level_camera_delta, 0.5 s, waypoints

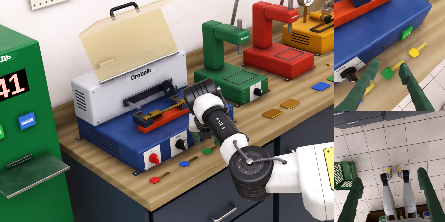R 518 766 1436, -1 100 0, 76 0 65, 124. L 56 914 1528, 2 78 62, 100 4 -9, 47. Camera 962, -4 47 88, 100 8 0

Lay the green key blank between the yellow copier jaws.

R500500500500500500500 L496534503495500496500
